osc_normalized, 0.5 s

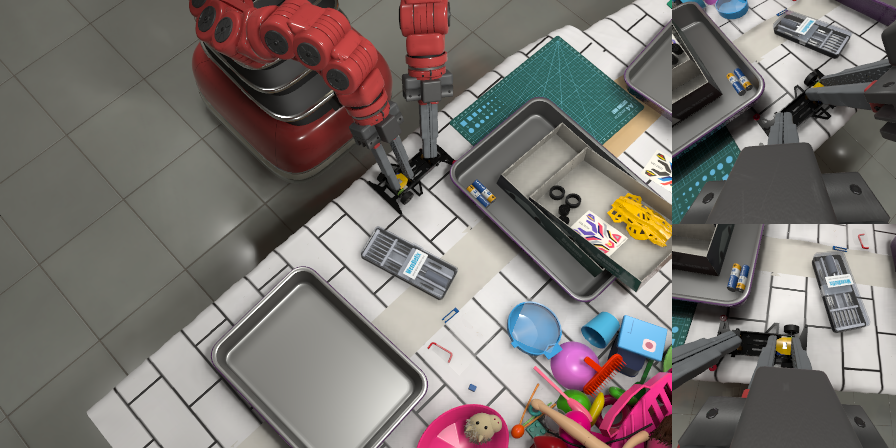R 650 -254 785, 58 -2 -81, 1 -100 3, 21. L 648 -178 782, 55 -40 -73, -58 -81 0, 0. Camera 965 -678 1861, -28 24 -93, 68 73 -2

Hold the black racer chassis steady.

[-0.003, -0.005, 0.002, 0.000, -0.004, -0.001, 0.09, 0.000, 0.000, 0.000, 0.000, 0.000, 0.000, 0.87]
